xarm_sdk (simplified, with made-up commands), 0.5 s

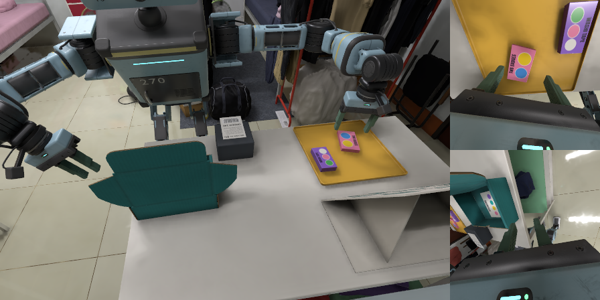R 532 -188 120, -1 46 -89, 0 -89 -46, 35. L 438 617 79, 0 0 -100, -30 -95 0, 83. Base. Camera 960 132 586, -69 7 -72, 13 99 -3
right.set_servo_cartesian([532.4, -187.9, 120.2, -152.5, 0.3, 0.3])
right.set_gripper_position(273)
left.set_servo_cartesian([437.9, 617.1, 78.6, 179.7, 0.2, -17.7])
left.set_gripper_position(644)
base.move(0.0, 0.0, 0.0)

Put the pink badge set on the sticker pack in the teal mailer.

right.set_servo_cartesian([532.6, -188.1, 120.1, -152.5, 0.3, 0.3])
left.set_servo_cartesian([436.2, 629.0, 75.5, 179.7, 0.2, -18.2])
base.move(0.1, -0.1, 0.0)
